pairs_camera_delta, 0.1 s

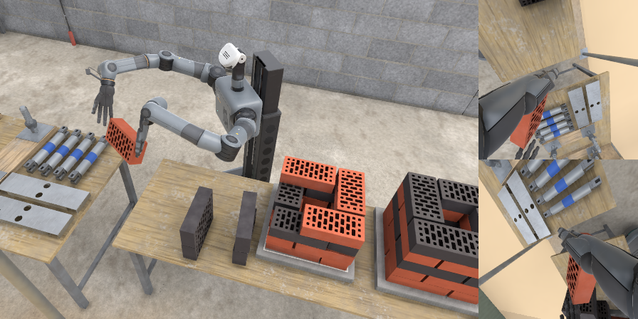R -650 -221 1561, 7 81 -58, -25 58 78, 28, tips 58 103 74, 33 143 96, 6 153 101, -23 156 78. L -503 -89 1453, -97 24 7, -22 -70 -68, 28, tips 58 -103 74, 33 -143 96, 6 -153 101, -22 -145 96. Base. Camera 1455, 5 -69 -72

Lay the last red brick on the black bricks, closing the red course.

R: position x=-9 y=-30 z=+6 rotation rx=-8.5 ry=-1.9 rz=-1.8 grip=+1 thumb thumb_x=+0 thumb_y=+0 thumb_z=+0 index index_x=+0 index_y=+0 index_z=+0 middle middle_x=+0 middle_y=+0 middle_z=-1 ring ring_x=+5 ring_y=-41 ring_z=+40 | L: position x=-25 y=-52 z=+38 rotation rx=+5.4 ry=-8.3 rz=-2.8 grip=+1 thumb thumb_x=+0 thumb_y=+0 thumb_z=+0 index index_x=+0 index_y=+1 index_z=+1 middle middle_x=+0 middle_y=+0 middle_z=+0 ring ring_x=+3 ring_y=+30 ring_z=+22 | base forward=+0 left=+0 turn_left=+0.0
